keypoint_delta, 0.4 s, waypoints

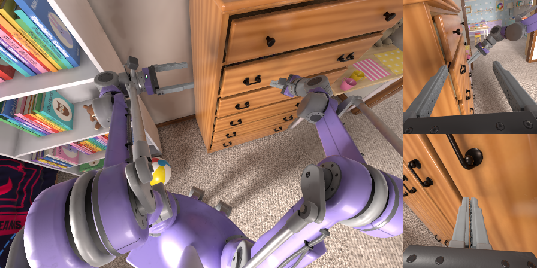R 346 567 546, -23 64 73, 34 -65 68, 2. L -48 382 405, 96 7 28, 28 4 -96, 80. Camera 832, 0 90 44, 100 0 0

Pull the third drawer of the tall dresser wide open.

R434635469512520486489479515 L500500500
